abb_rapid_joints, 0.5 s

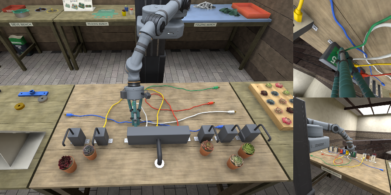R joints -87 121 91 43 -120 -29 -163, 636 -111 54, 58 1 -81, -81 -1 -58, 12. Torso joints 911. Base. Camera 1082 -66 719, -69 2 -72, 3 100 0
MoveAbsJ [-86.5,121.0,90.8,43.0,-119.9,-29.3,-162.6], vmax, fine, tool0;
g_MoveTo 11.9;
Set_torso [911.3];
Set_base [0.0,0.0,0.0];

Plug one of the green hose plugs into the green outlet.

MoveAbsJ [-80.2,113.8,93.4,37.5,-124.1,-30.7,-156.3], vmax, fine, tool0;
g_MoveTo 0.4;
